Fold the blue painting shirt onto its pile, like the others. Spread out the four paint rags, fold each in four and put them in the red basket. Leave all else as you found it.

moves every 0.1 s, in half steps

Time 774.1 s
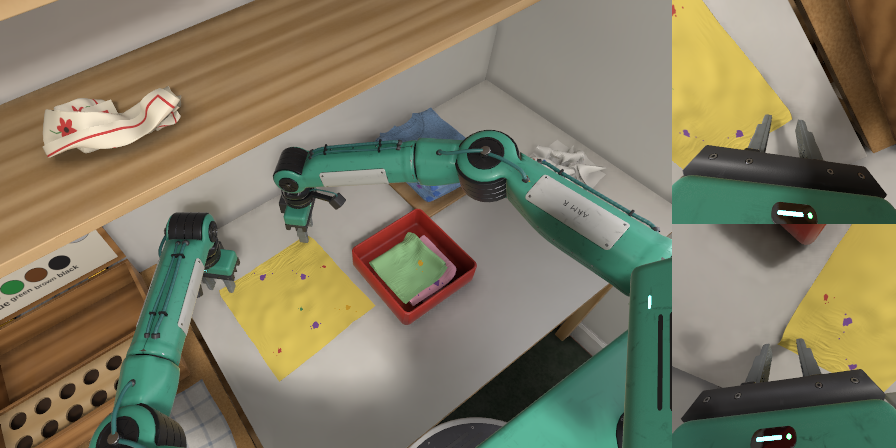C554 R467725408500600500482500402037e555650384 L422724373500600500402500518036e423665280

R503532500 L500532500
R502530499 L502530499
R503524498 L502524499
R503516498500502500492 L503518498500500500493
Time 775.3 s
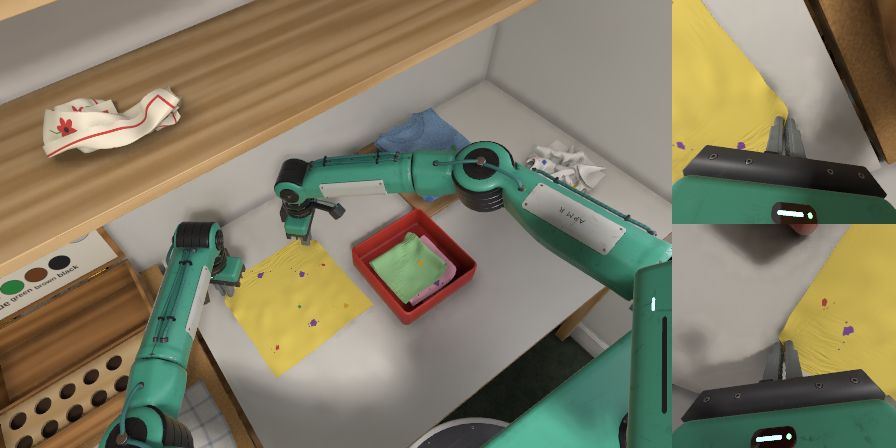C554 R466732407500600500482500402006e554654383 L423731374500600501402500519005e424669280

R504506499e495498496 L503504498
Re495494496 Le501492504
hold
L502504496
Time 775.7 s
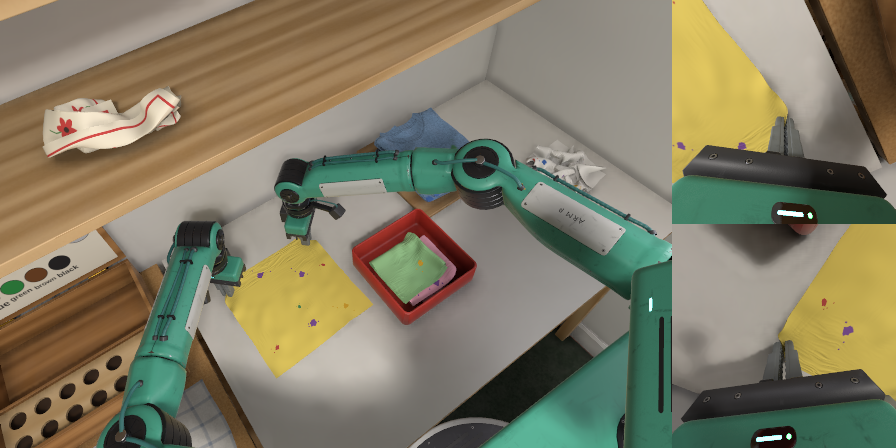C554 R466732407500600500482500402005e554652383 L423731374500600500402500519002e423668280

hold
hold
R505498497502496503500 L502496496503504500500
R507490495502490506500 L503488493506510498500
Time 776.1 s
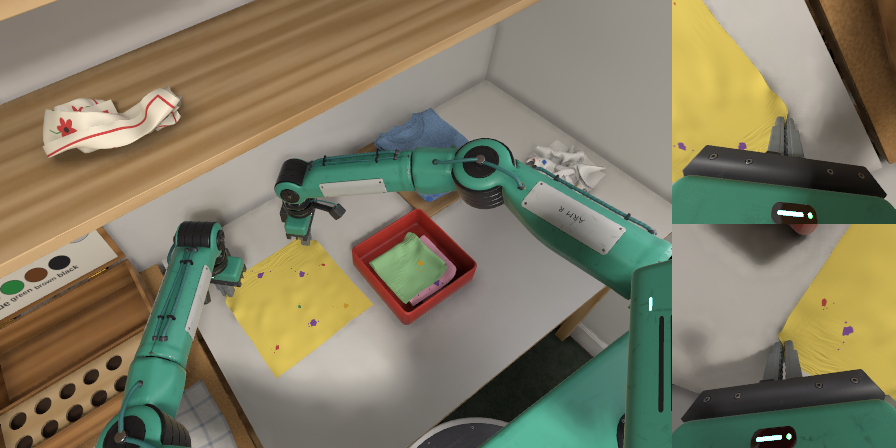C554 R466732406499600500483500402005e555652384 L424731373500600501402500520002e423667280

R509478496501484512495 L504476492510516497500
R509468491500480514500 L509468491514520495500
R512462489500476517500 L510464490517522496500
R511462487501476519500 L509466489517524496500
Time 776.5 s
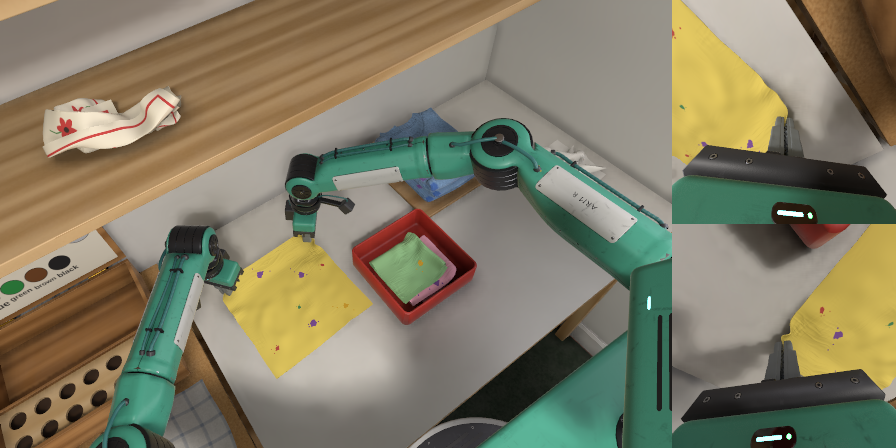C554 R467727405491600500494500400002e563646390 L424726372503600509405500531002e420666272

R514466488501474519500 L511466487517526493500
R514466485501474519500 L512468486517526493500
R514468485499474520500 L513470484517526493500
R515468482498474518500e542490522 L515470482517526493500
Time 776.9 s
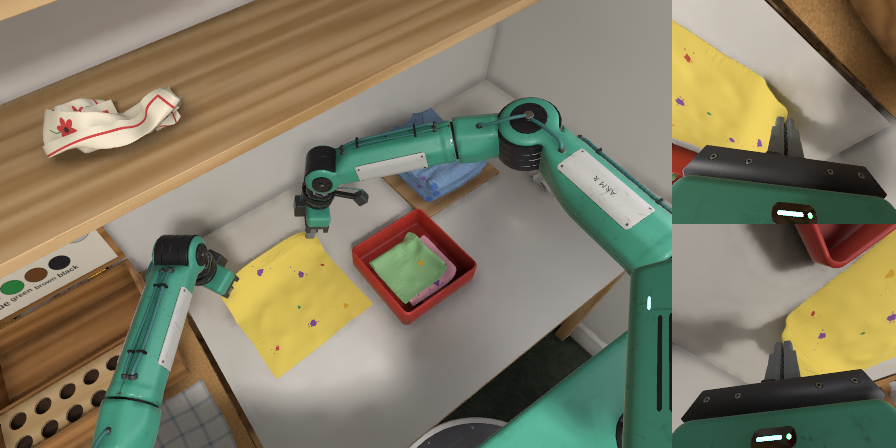C554 R469719402478597498513501401002e574643397 L426719369510597520412499548002e417666263

R516472481498474518500e544494520 L516470481516526491500
R518472480498474518500e545496519 L516472481516526491500
R519476479500474517500 L518478480515526494500
R519478479500474514500 L521480478515528494500
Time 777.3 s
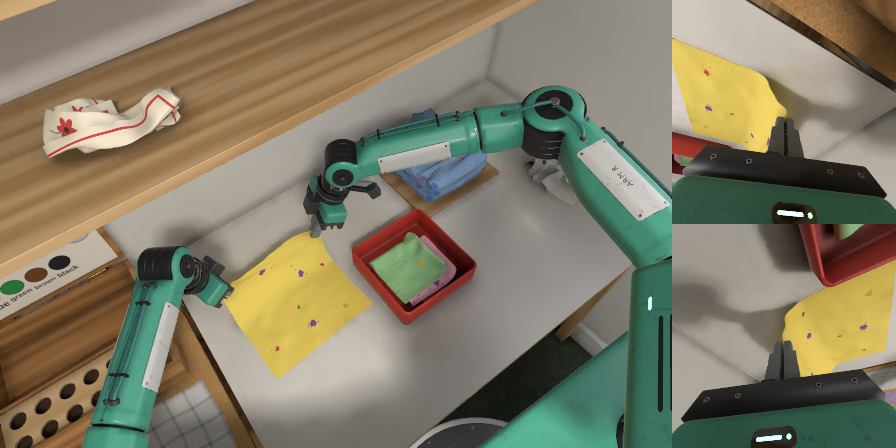C554 R473713398465593491534504406002e584641401 L430712365521593530425496566002e416666255

R522482475501474512500 L523482474512530496500
R525486473503472508500 L525484473510530500500
R525488470506472508500 L526488472508530501500
R526492467507474507500 L526492467508528501500
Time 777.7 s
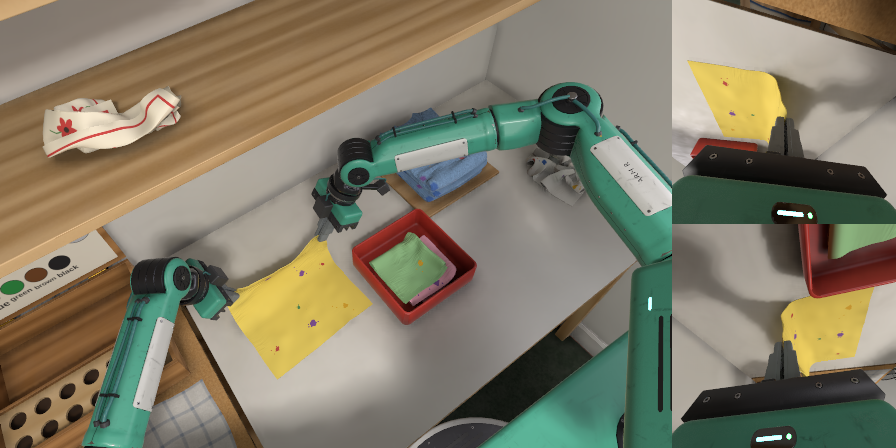C554 R477709392461591485552509415002e591642404 L434708359529590532441491580002e415666248

R531502464514478502500e514482502 L529500465510526507500
R532510462522482497500 L532508462512524516500e497490465
R533516460525486494500 L534516461511522519500
R533520460527488493500 L533520460512522521500
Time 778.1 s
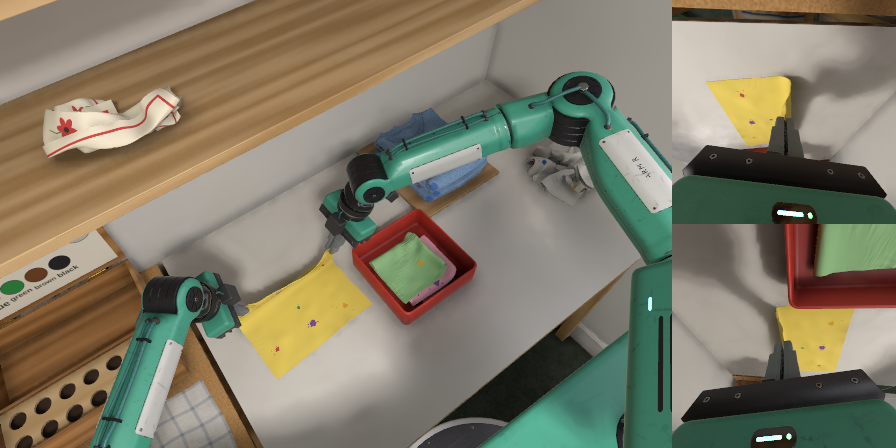C554 R483710385463593493563519425002e593636404 L440709352526590534457479588002e415665240

R534526461525494490500 L534528461511518522500
R532530462524502485500 L531528464511514522500
R531534464523508484500 L529532465512514521500
R527536466523510484500 L528536463512512521500
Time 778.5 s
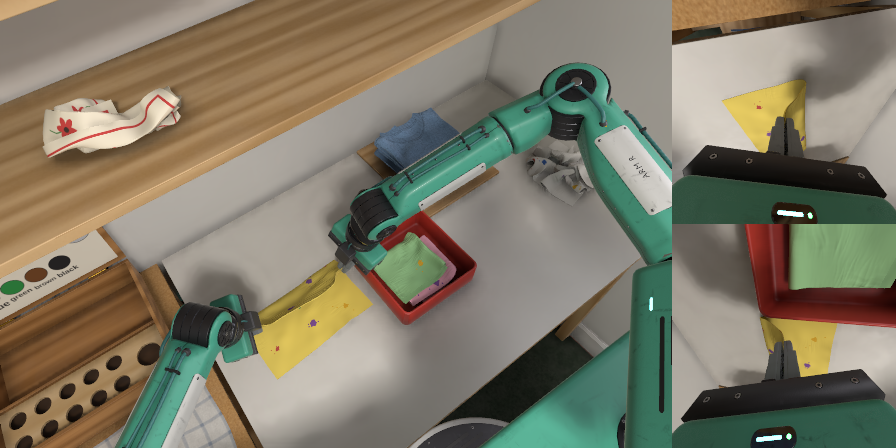C554 R490716377472595510566526429002e588630401 L447715344516591539473466590002e416665231

R526538467524508485500 L526538467512510521500
R525540470526506484500 L524538468511510519500
R524538471527504486500e438486468 L522538472510510517500
R520534476524502488500 L517536476509508516500
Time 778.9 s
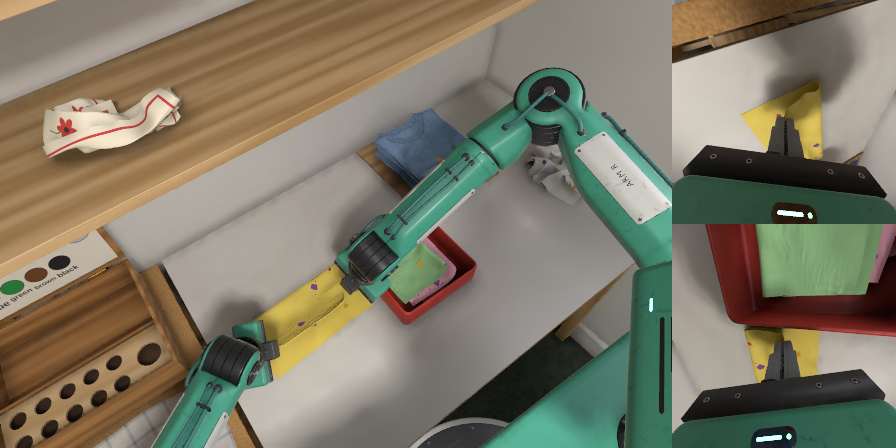C554 R494724370483594528565532432002e575628395 L451723337506589546485455588002e417666224

R515528482519502489500 L515528482506504513500
R511522487514502492500 L511520487504502509500
L505510494502502506500
hold
